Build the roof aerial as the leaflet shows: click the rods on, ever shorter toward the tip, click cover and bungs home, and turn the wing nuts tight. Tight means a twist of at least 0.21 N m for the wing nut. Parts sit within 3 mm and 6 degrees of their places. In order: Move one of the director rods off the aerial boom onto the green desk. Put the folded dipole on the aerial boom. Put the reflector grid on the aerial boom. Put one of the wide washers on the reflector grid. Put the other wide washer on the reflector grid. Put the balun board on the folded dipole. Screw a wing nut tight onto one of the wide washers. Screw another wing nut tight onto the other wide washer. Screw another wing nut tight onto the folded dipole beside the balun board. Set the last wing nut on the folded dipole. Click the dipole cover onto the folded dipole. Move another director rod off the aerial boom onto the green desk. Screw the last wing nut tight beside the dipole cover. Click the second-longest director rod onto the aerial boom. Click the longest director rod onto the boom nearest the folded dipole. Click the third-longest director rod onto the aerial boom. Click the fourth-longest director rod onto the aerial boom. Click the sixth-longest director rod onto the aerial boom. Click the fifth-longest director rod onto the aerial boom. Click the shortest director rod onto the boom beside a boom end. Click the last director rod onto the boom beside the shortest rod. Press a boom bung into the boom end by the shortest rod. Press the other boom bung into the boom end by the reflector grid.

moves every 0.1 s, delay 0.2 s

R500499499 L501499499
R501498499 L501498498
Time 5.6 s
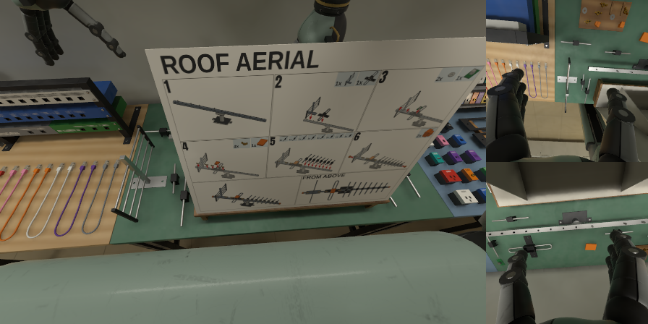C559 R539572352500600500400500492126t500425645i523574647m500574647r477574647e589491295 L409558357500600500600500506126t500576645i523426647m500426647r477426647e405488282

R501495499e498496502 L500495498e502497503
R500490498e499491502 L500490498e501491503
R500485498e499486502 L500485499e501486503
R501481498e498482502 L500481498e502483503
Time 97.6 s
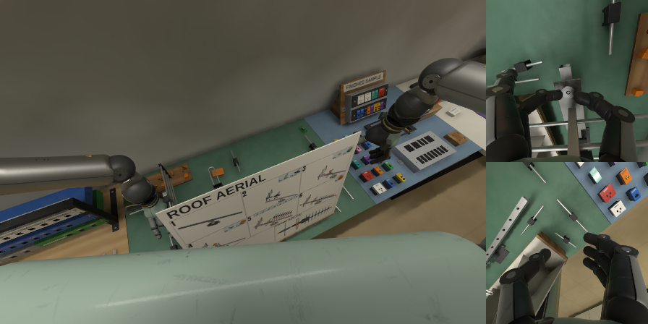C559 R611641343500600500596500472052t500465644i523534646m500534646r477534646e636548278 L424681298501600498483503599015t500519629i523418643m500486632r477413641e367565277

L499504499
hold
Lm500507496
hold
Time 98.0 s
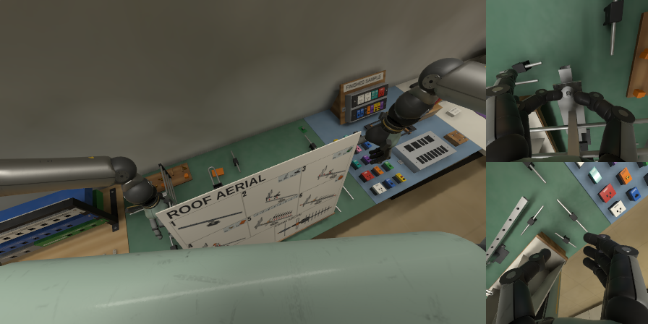C559 R611641343500600500596500472052t500465644i523534646m500534646r477534646e636548278 L424683298501600498483503599015t500519629i523418643m500486632r477413641e368566278

hold
Lt500498499m500504498
Lt500499500m500501500
L500499499t500501500m500499500
hold
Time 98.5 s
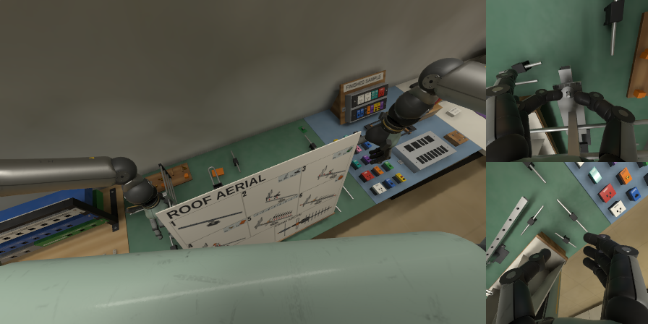C559 R611641343500600500596500472052t500465644i523534646m500534646r477534646e636548278 L424683299501600498483503599015t500519629i523418643m500486632r477413641e368566278

Lt500502500m500498500
L499498499t500504500i500492496m500494499r500494496
L499492499t500506500i500487492m500492499r500490493
L499486500t500506500i500487491m500493499r500490493
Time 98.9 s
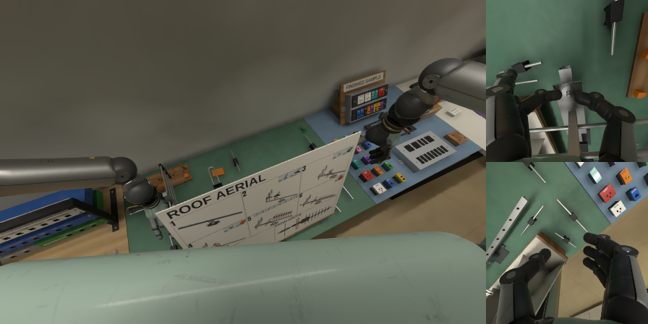C559 R611641343500600500596500472052t500465644i523534646m500534646r477534646e636548278 L424683299501600498483503599018t500520629i523418643m500485632r477413641e368566278

L495483505t500503500i500489492r500490493
L489485511500501500500t500501500i500491493r500493494
L481494520500504500500i500493495r500495495
L475504526500506500500r500496497
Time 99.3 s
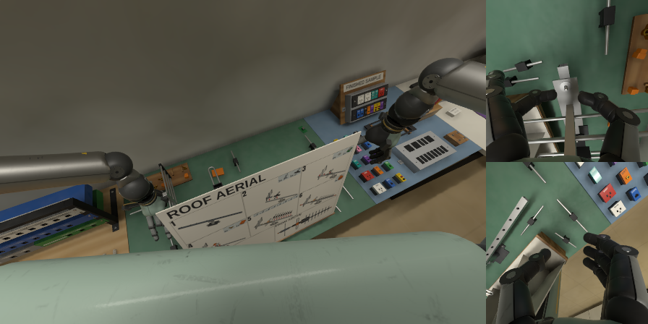C559 R611641343500600500596500472052t500465644i523534646m500534646r477534646e636548278 L423677300501600498484502599030t500525629i523403634m500478631r477401633e366564276

L470511532500510500500i500498498
L467516535500514501500e507499512
L465519536501516501500i500498498
L464520538501516500500
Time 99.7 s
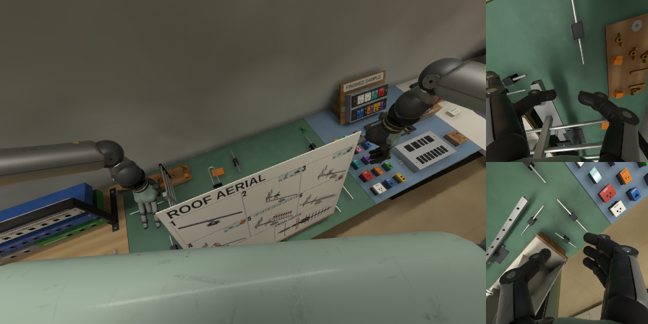C559 R611641343500600500596500472052t500465644i523534646m500534646r477534646e636548278 L412680313501600497495503600030t500525629i523399631m500477631r477398630e366562276

L464521537500516500500i500496496
L465520538501516501500
L467520536501515501500i500497497
L469520533501513500500i500498498
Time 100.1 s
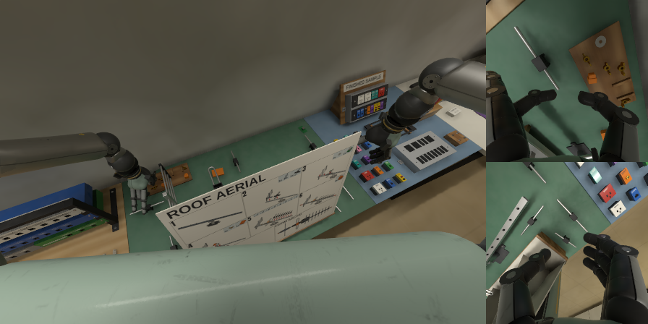C559 R611641343500600500596500472052t500465644i523534646m500534646r477534646e636548278 L397689329500600497519503598030t500525629i523400631m500477631r477397629e370564282

L474519527501509500500
L479519520501505501500
L488518512
L496516503
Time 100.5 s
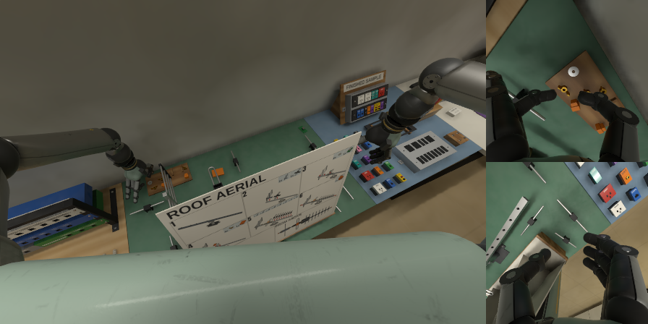C559 R611641343500600500596500472052t500465644i523534646m500534646r477534646e636548277 L385698342500600498535502593030t500525629i523400632m500477631r477397629e379570290

L499509499
hold
hold
hold
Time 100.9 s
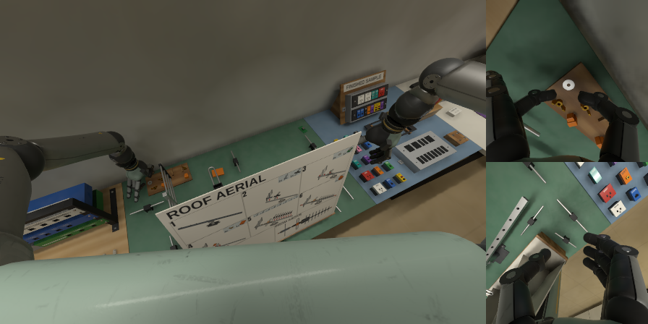C559 R611641343500600500596500472052t500465644i523534646m500534646r477534646e636548277 L383704345499600498536502593030t500525629i523400632m500477631r477397629e384576293

L500503499
L501507499
L501511499
L500512499
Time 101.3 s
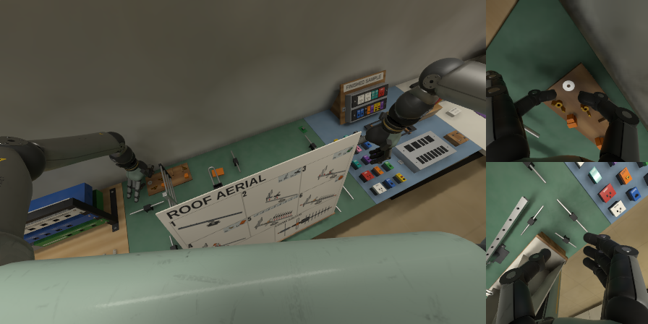C559 R611641343500600500596500472052t500465644i523534646m500534646r477534646e636548278 L383705345499600498536502593030t500525629i523400632m500477631r477397629e385577293

L500511498
L500508499500500500500
L500505498
hold
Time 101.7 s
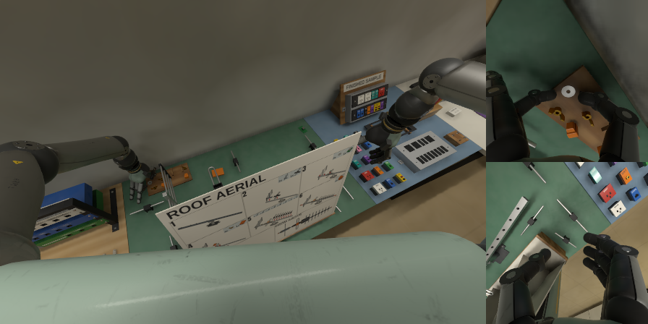C559 R611641343500600500596500472052t500465644i523534646m500534646r477534646e636548277 L383710345499600498536502593030t500525629i523400632m500477631r477397629e388581294

hold
Lt500498501m500502500
Lt500495501m500506500
Lt500492501m500509500
Lt500489500m500511500
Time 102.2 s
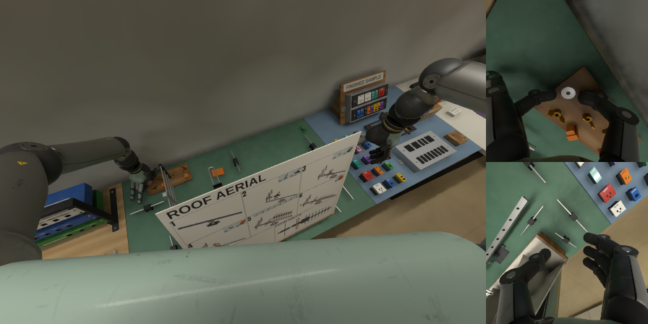C559 R611641343500600500596500472052t500465644i523534646m500534646r477534646e636548278 L383711345499600498536502593029t500525629i523400632m500478631r477397629e389582294

L499500498t500490500m500505500
Lt500499500m500501499
Lt500502499i500498498m500504497r500502502
Lt500502498i500502501m500507496r500506505
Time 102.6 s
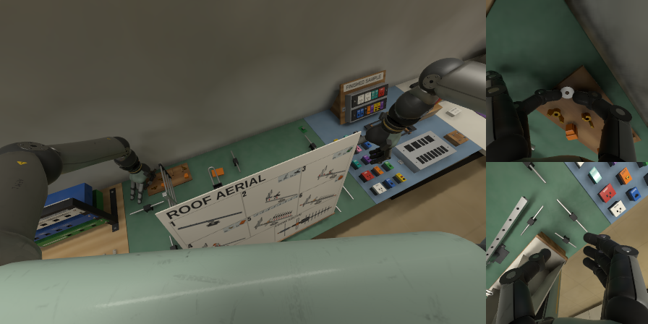C559 R611641343500600500596500472052t500465644i523534646m500534646r477534646e636548278 L383710345499600498536502593014t500517630i523400632m500485632r477397629e388582294

Li500504503
Lt500499499i500505504m500506498r500506505
Lt500497499r500506505
Li500501501r500506505
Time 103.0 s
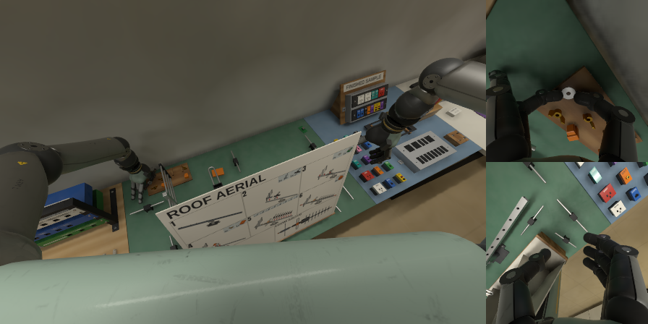C559 R611641343500600500596500472052t500465644i523534646m500534646r477534646e636548278 L383711344499600498536502593014t500519628i523406637m500487630r477402633e389582294

Lr500507505
L500499499m500506498r500503502
R499499496500504500500 L500494499
R500499492500508500500 L500487499r500501501
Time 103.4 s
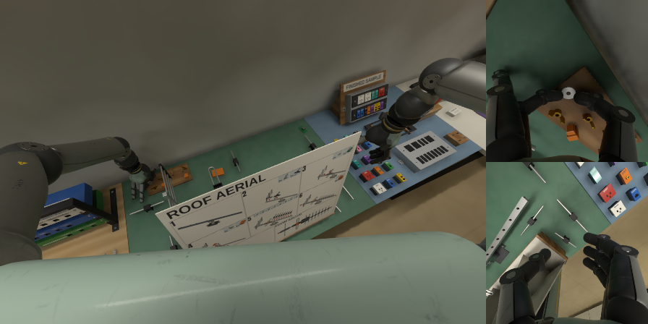C559 R611641343500600500596500472052t500465644i523534646m500534646r477534646e636548278 L383711344499600498536502593014t500519628i523409638m500487631r477409639e389582294

R500498490500514500500 L500478497
R500498489500520500500 L502472493
R500499487500526500500 L506472484r500499499
R501500486500530500500 L511478473
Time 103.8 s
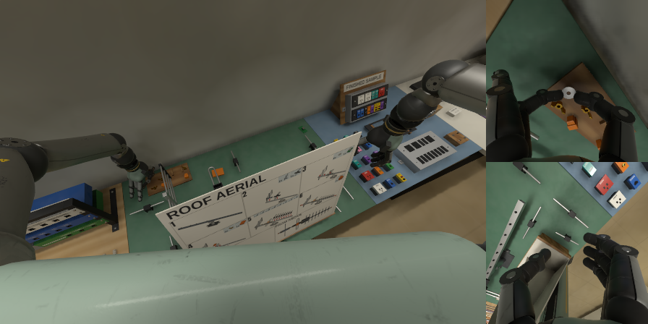C559 R611640340500600500590500457052t500465644i523534646m500534646r477534646e637548275 L383704344499600498536502593014t500519629i523408638m500487631r477410639e385578293

R501499487500528500500 L515487463
R500498489500523500500 L518494457
R500499490500516500500 L520500454e481502474
R500500490500510500500 L520504454
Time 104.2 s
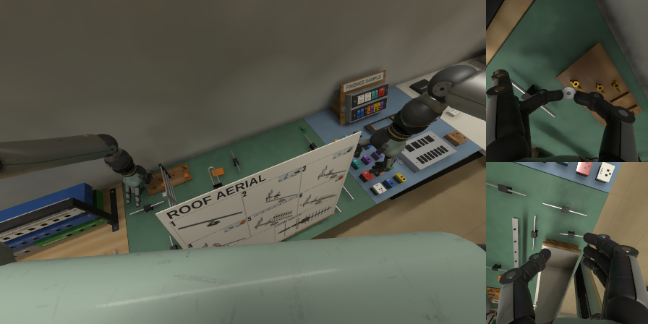C559 R612640335500600500566500425052t500465644i523534646m500534646r477534646e639549271 L388696332499600498536502593014t500519629i523408638m500487631r477412641e374569286

L519506454
L520506455
R500499499 L517505462
L514504468
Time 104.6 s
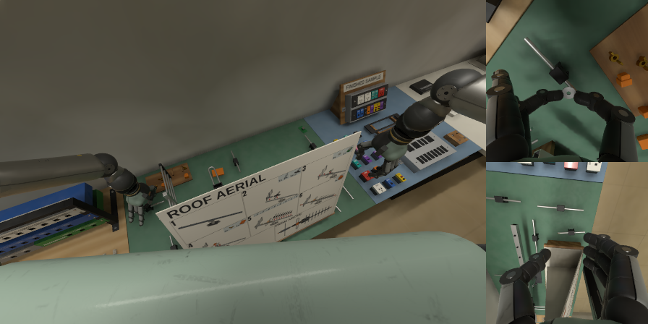C559 R612640332500600500556500417052t500465644i523534646m500534646r477534646e640550268 L397698313499600498536502593014t500519629i523408638m500487631r477413641e367569275

L510503476
L506502483
L503500492
hold
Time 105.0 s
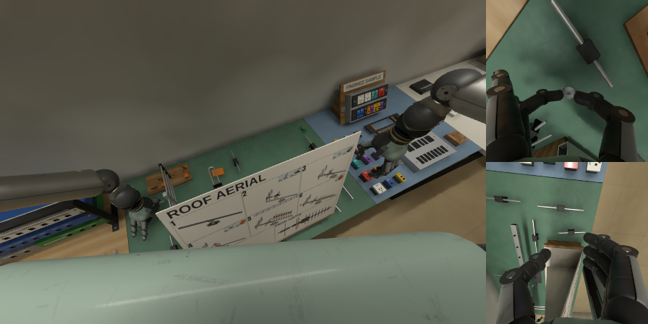C559 R612640332500600500556500417052t500465644i523534646m500534646r477534646e640550268 L402699300499600498536502593014t500519629i523408638m500487631r477413641e364571270

hold
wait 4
L501500499
hold
hold
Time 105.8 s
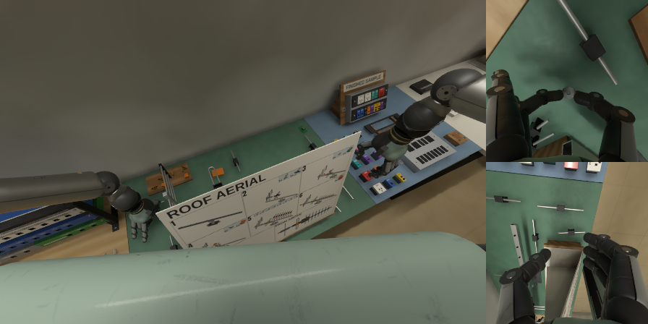C559 R612640332500600500556500417052t500465644i523534646m500534646r477534646e640550268 L403699299499600498536502593014t500519629i523408638m500487631r477413641e364571269

hold
B501499503
B502495511
B503488523
L500499500 B505482536
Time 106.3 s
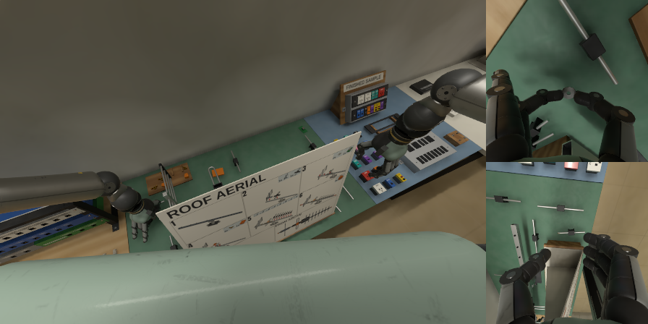C559 R612640332500600500556500417052t500465644i523534646m500534646r477534646e640550268 L403700299499600498536502593014t500519629i523408638m500487631r477413641e364571270

B507477547
B509473556
B511468565
B512466571
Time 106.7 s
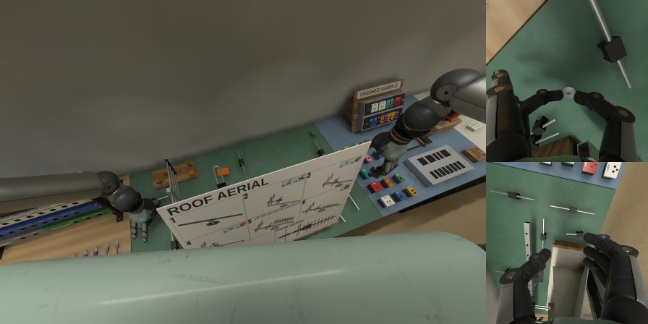C559 R612640333500600500556500417052t500465644i523534646m500534646r477534646e640550269 L403700300499600498536502593014t500519629i523408638m500487631r477413641e365571270

B513463576
B513463577
B513463577
B512464575
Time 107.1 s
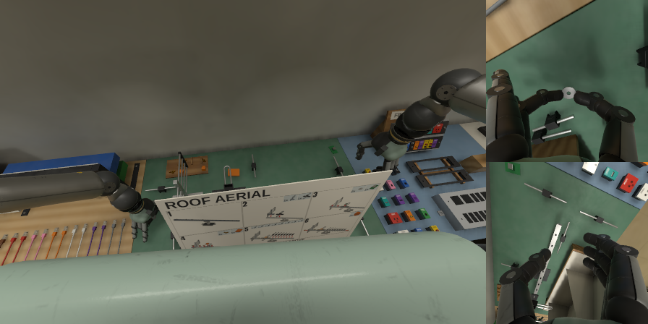C559 R612640333500600500556500417052t500465644i523534646m500534646r477534646e640550269 L403700300499600498536502593014t500519629i523408638m500487631r477413641e364571270

B512466571
B511469564
B509473556
Lt500497499m500506496 B507477547
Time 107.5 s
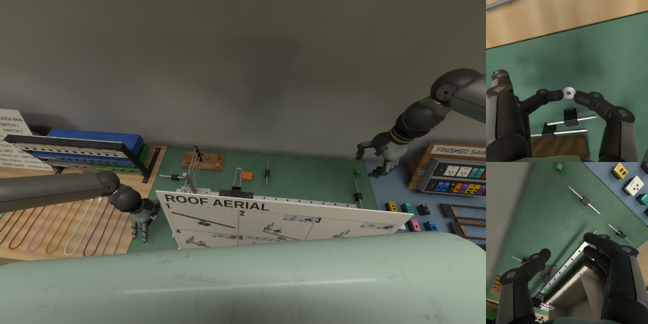C559 R612641332500600500556500417052t500465644i523534646m500534646r477534646e639550269 L403699299499600498536502593014t500519629i523408638m500487631r477413641e364571270

B505483536
B504488524
B502494512
hold
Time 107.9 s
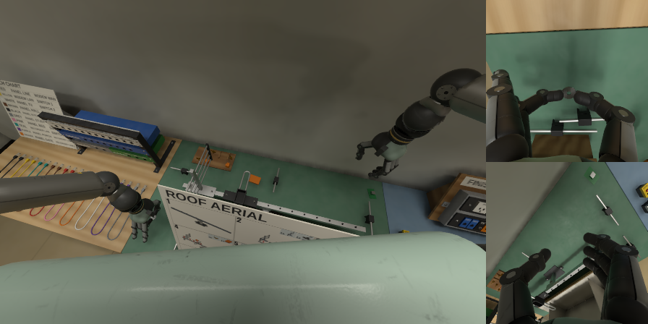C559 R612641332500600500556500417052t500465644i523534646m500534646r477534646e639550268 L403699299499600498536502593014t500519629i523408638m500488631r477413641e363571269

hold
L499496499
L500492499
L500490499
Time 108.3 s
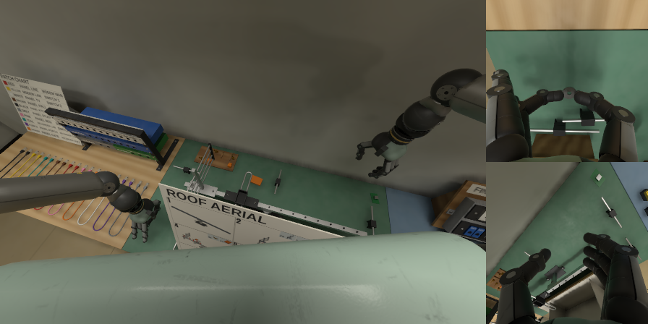C559 R612640332500600500556500417052t500465644i523534646m500534646r477534646e640550268 L403699299499600498536502593014t500520629i523408638m500488630r477413641e364571269

L500490499500499500500
L500486500500498500500
L500480499500496500500
L500472499500493500500
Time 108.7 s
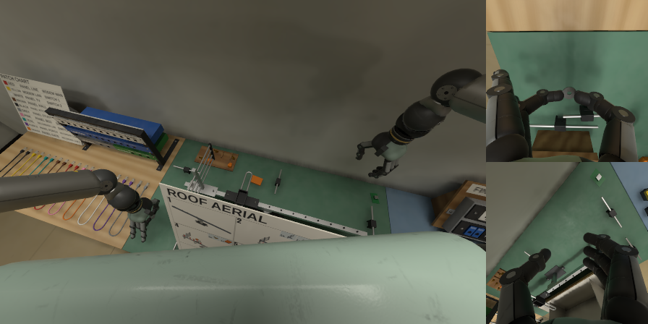C559 R612640332500600500556500417052t500465644i523534646m500534646r477534646e640550268 L403696299499600498536502593014t500520629i523408638m500488630r477413641e363569268

L500465499500488500500
L502458501500481500500
L505454502500475500500
L509452505500469500500m500505498
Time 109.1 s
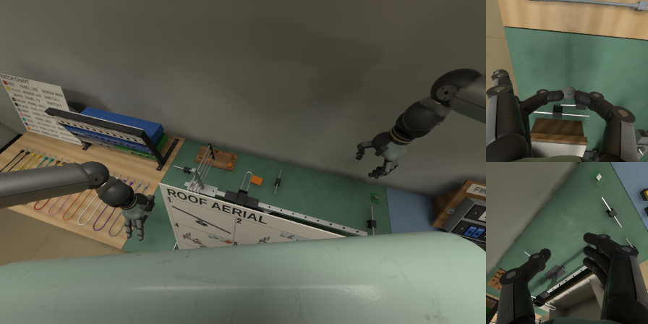C559 R612640332500600500556500417052t500465644i523534646m500534646r477534646e640550268 L403684299499600498525502597014t500520629i523408638m500488630r477413641e360564263

L512452507499464500500e499483503
L517453511499462500500
L522457514500462500500
L528462517500462500500
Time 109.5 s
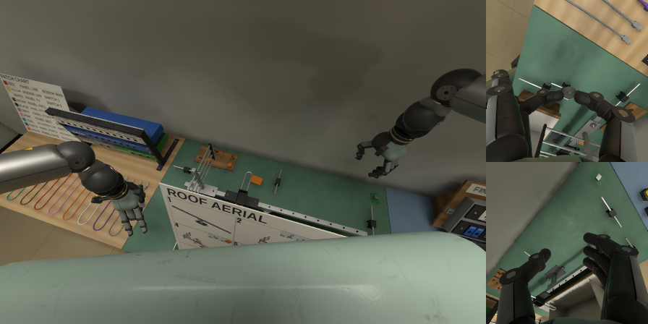C559 R612640332500600500556500417052t500465644i523534646m500534646r477534646e640550269 L407664302500600498480502598014t500520629i523408638m500488631r477413641e358557260

L533467520499462500500e515482537
L537471521499461500500e521472543
L539475521500461500500e526468543
L543477519500461500500e530475542
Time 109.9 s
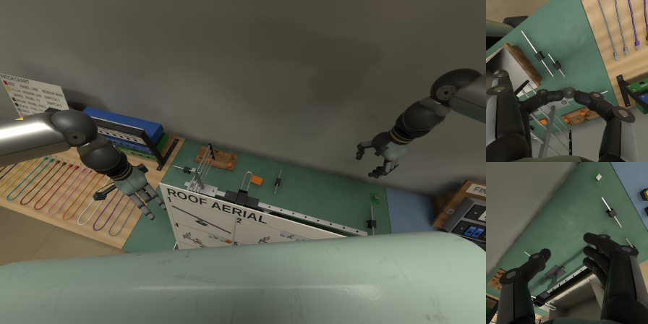C559 R612640332500600500556500417052t500465644i523534646m500534646r477534646e640550269 L418647309501600499431502572014t500520629i523408638m500488631r477413641e362551270

L544480516500461500500e532479539
L546484513500461499500e534481536
L547487511501462499500e536485534
L546494508501463500500e540486533
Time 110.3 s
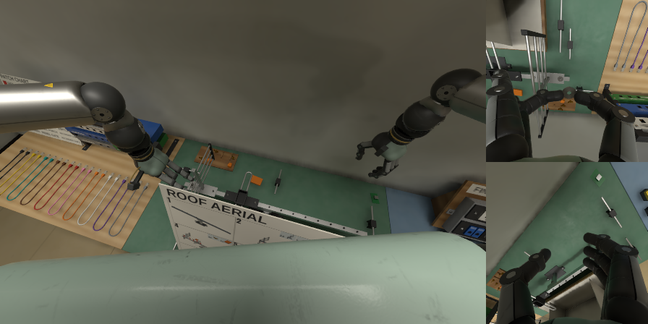C559 R612640332500600500556500417052t500465644i523534646m500534646r477534646e640550268 L436637317502600499403502523014t500520629i523408638m500488631r477413641e374540287

L543503506500465500500e541494531
L537516504500466499500e534509526
L531529503501465499500e530523523
L521542502501465500500e525533519
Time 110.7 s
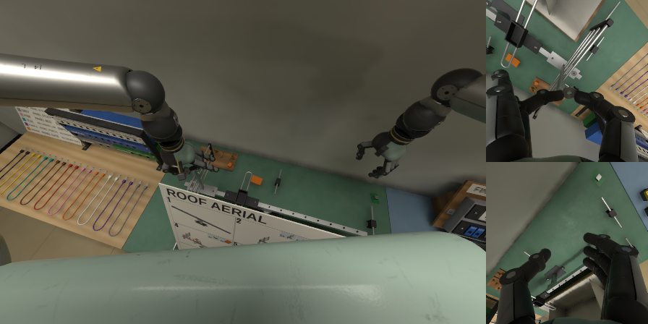C559 R612640332500600500556500417052t500465644i523534646m500534646r477534646e639550268 L456635321501600500405501469014t500520629i523408638m500488631r477413641e390534302

L514551501501466499500
L507555500501473499500
L502555499501482500500
L499549498501490500500
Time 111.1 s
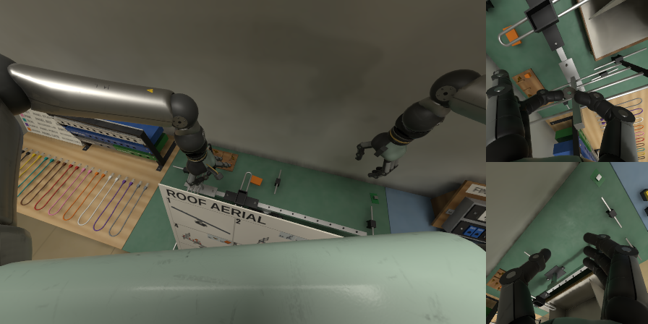C559 R612641332500600500556500417052t500465644i523534646m500534646r477534646e639550268 L467652323501600501433502426014t500520629i523408638m500488631r477413641e401547310

L498540498501496499500
L498530499
L498520499
L499509499
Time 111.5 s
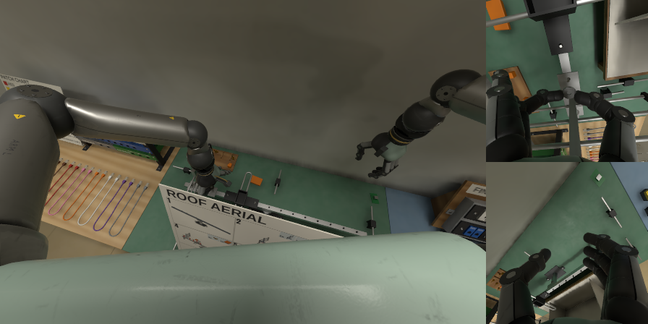C559 R612641332500600500556500417052t500465644i523534646m500534646r477534646e639550268 L468673323501600502448502415014t500520629i523408638m500488631r477413641e405563310

L499502499500500500500t500496497m500504498
hold
hold
hold
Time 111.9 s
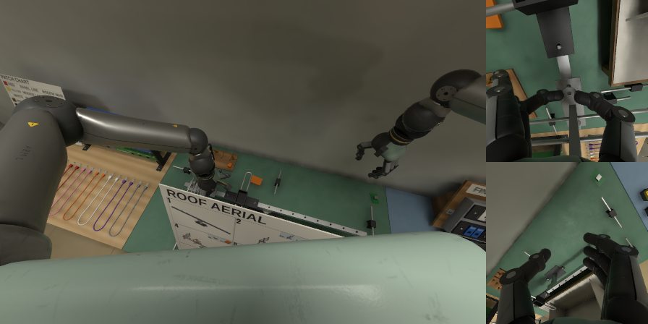C559 R612641332500600500556500417052t500465644i523534646m500534646r477534646e639550268 L468679323501600502448502415014t500520629i523408638m500488631r477413641e406567310

hold
L499499498
hold
hold
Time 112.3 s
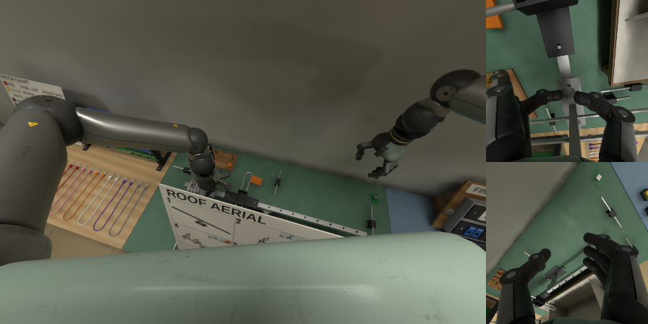C559 R612641332500600500556500417052t500465644i523534646m500534646r477534646e639550268 L468679323501600502448502415014t500519628i523408638m500487631r477413641e406566310

hold
L499501499
L499503499500500498500
L499504499
L499504500
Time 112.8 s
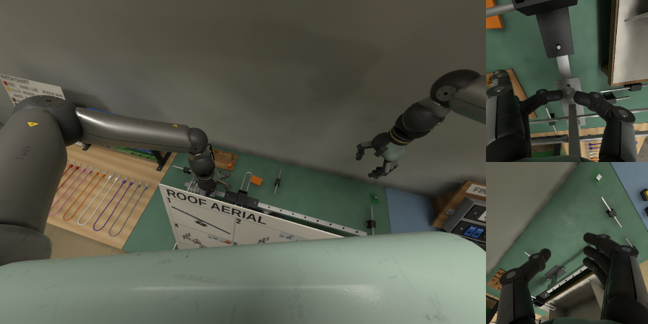C559 R612641332500600500556500417052t500465644i523534646m500534646r477534646e639550268 L468679323501600502448502415014t500519628i523408638m500487631r477413641e406567310

L499503500
L499503499
L499503499
L499504499
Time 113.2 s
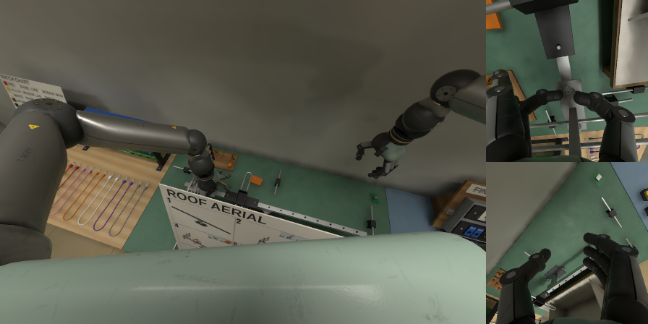C559 R612641332500600500556500417052t500465644i523534646m500534646r477534646e639550268 L468681323503600502448503415014t500519628i523408638m500487631r477413641e405568310

L499504499
L499504498
L499503498
hold
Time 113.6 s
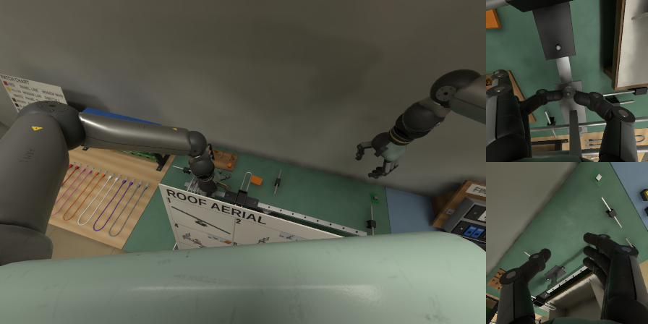C559 R612641332500600500556500417052t500465644i523534646m500534646r477534646e639550268 L468683323503600502448503415014t500519628i523408638m500487631r477413641e405569309

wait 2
Rt500498502i500504501m500502501r500504501
Rt500488504i500518502m500511503r500518502 Lt500497500m500506497
Rt500477504i500539500m500526503r500539500
Rt500467501i500555489m500534500r500555489
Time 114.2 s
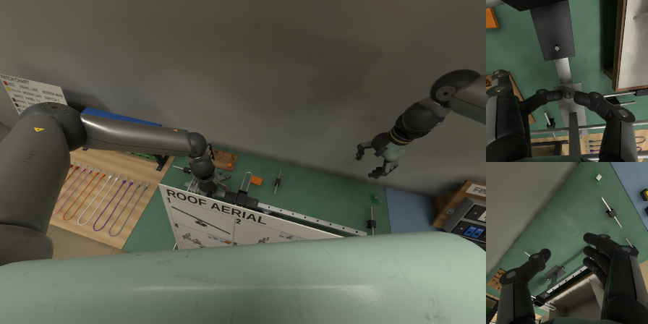C559 R612641332500600500556500417052t500464645i523535646m500534647r477534646e639550268 L468684323503600502448503415014t500519628i523408638m500487631r477413641e405570309

Rt500469497i500550482m500529497r500551481
Ri500525488
Rt500488497i500513491
Ri500508494r500506495
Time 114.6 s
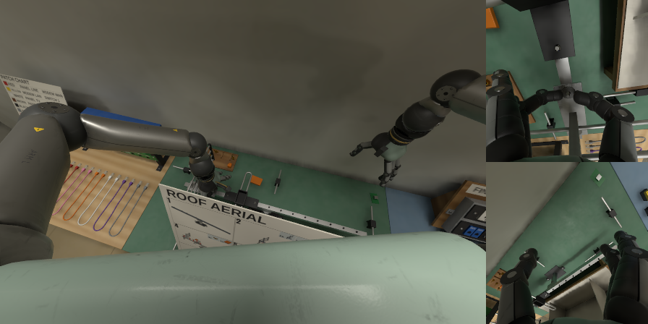C559 R612641332500600500556500417113t500436648i523587641m500567649r477587641e639550268 L468684323503600502448503415014t500518629i523408638m500487631r477413641e405570309

hold
Rm500501500 L499499499t500499499m500503498r500498499
Rr500501499 Lt500500499m500501500r500499500
L499498499t500501500m500499500
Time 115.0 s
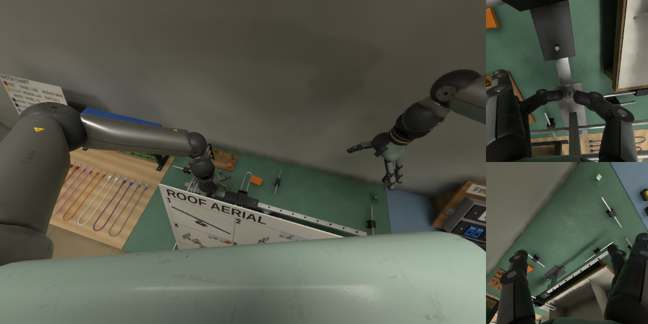C559 R612641332500600500556500417126t500424645i523602630m500573647r477602630e639550268 L468684323503600502448503415014t500518629i523408638m500487631r477413641e405570309

hold
L499499499t500502500m500498500
Lt500504500i500496497m500494500r500493495
R500500499t500504500m500496500 L499496499t500507500i500494496m500492499r500494496
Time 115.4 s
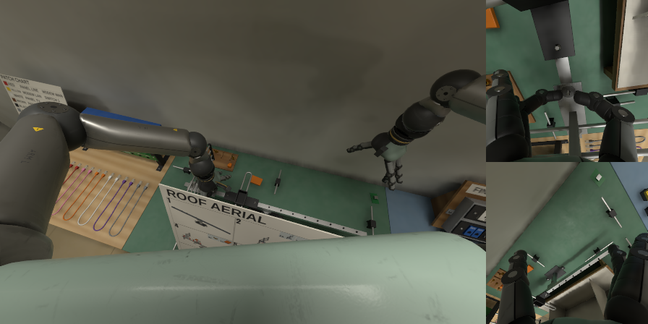C559 R612641332500600500556500417126t500424645i523601630m500574647r477602629e639550268 L468683323503600502448503415015t500519629i523408638m500486631r477413642e405569309

R502502498t500508500m500493500 L499489499m500492499r500489492
R504504498t500510500m500490500 L499480499t500503500i500495496r500493495
R507507497500501500500t500510499m500490500 L499470498i500493494e497479503
R508509497500502499500t500509499m500489500 L499460499r500496496
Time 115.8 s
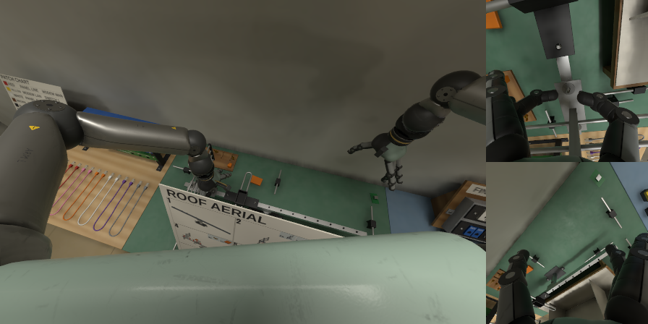C559 R613642332500600500556500417122t500429646i523601630m500569647r477602629e639550268 L468680323503600502448503415028t500525629i523404635m500479631r477406637e405568309

R510511497501503499500t500508499m500489499 L497452499r500496496
R511513497501504499500t500506500m500489500 L494449499
R512515496501505498500t500506500m500489500 L490448500
R512515497501506498500t500507500m500489500 L484449500499500501500r500495496e486468492
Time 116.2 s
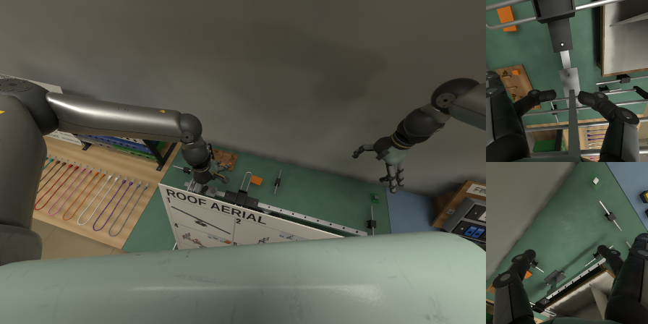C559 R617646331500600500553500415098t500440645i523601630m500555647r477602629e640551267 L467662323503600502448503415030t500525629i523399631m500477631r477404635e401558309

R514516496501508497500t500508500m500488500 L477452501e480465487
R514517496501509497500t500508500m500488500 L468460503e479461482
R515518496501510497500t500509500m500488500 L459468504r500496496e473469476
R516518497501510497500t500509500m500488500 L453475505r500497497e469482472
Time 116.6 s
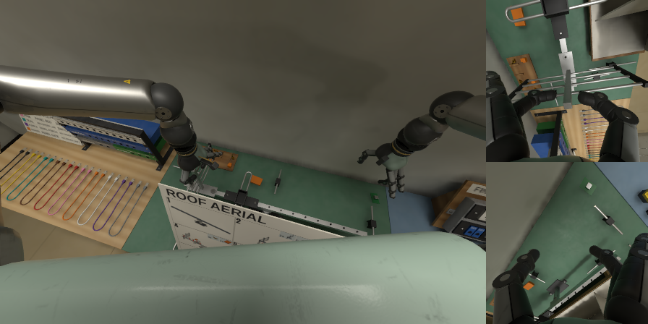C559 R623653330504600501544499410078t500447645i523601630m500542647r477602629e640552266 L459641324502600502448503415030t500525629i523399631m500477631r477401632e393543305

R516520496500510496500t500509500m500488500 L449482505e469490470
R516519496501510496500t500509500m500489500 L449484505499500501500e472492471
R517520496501510497500t500509500m500495500 L448483505r500497498e476487470
R517519496500510497500t500510500m500496500 L450483505e480487471
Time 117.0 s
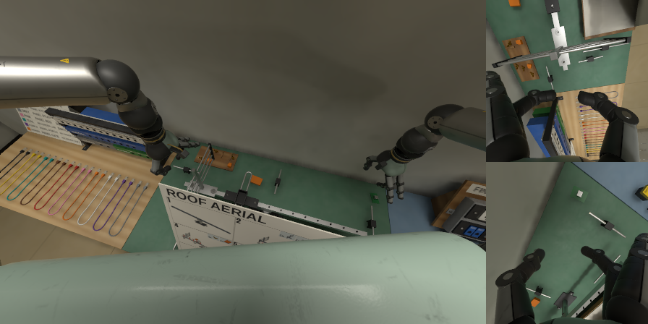C559 R630663330508600500530498405055t500456645i523601630m500529647r477602629e640554267 L439631327502600502448502415030t500525629i523399631m500477631r477401632e380534293

R516519497500510497500t500511500 L450483505r500497497e483492473
R516519497500510496500t500512500m500498500 L449483505
R516519497500510496500t500505500 L449484506
R516520496500510497500t500509497i500499500m500485495r500498502 L448484505499499501500
